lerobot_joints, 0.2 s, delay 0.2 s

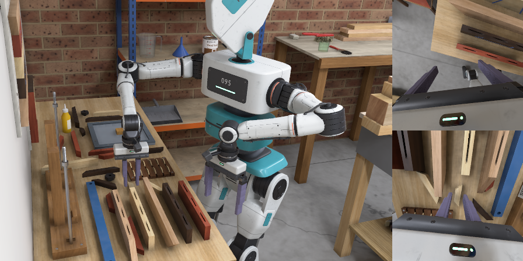R joints 86 34 -108 93 -94 70 -2, 473 -166 39, 0 0 -100, 88 -47 0, 34. L joints 108 56 -118 117 -87 74 -121, 400 250 138, 0 0 -100, 0 -100 0, 128. Torso joints 363. Base. Camera 1347 1035 957, -65 -64 -42, -72 69 6
{"right_j1.pos": 86.1, "right_j2.pos": 34.1, "right_j3.pos": -108.3, "right_j4.pos": 92.9, "right_j5.pos": -94.5, "right_j6.pos": 69.8, "right_j7.pos": -1.6, "right_grip.pos": 27, "left_j1.pos": 107.8, "left_j2.pos": 55.7, "left_j3.pos": -117.5, "left_j4.pos": 117.4, "left_j5.pos": -86.8, "left_j6.pos": 74.3, "left_j7.pos": -121.0, "left_grip.pos": 100, "t1.pos": 363.2, "forward.pos": 0.0, "left.pos": 0.0, "turn_left.pos": 0.0}

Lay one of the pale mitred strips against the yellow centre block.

{"right_j1.pos": 84.3, "right_j2.pos": 33.4, "right_j3.pos": -108.8, "right_j4.pos": 91.4, "right_j5.pos": -95.6, "right_j6.pos": 68.4, "right_j7.pos": -1.9, "right_grip.pos": 0, "left_j1.pos": 107.8, "left_j2.pos": 55.7, "left_j3.pos": -117.5, "left_j4.pos": 117.4, "left_j5.pos": -86.8, "left_j6.pos": 74.3, "left_j7.pos": -121.1, "left_grip.pos": 100, "t1.pos": 363.3, "forward.pos": -0.1, "left.pos": 0.0, "turn_left.pos": 0.0}
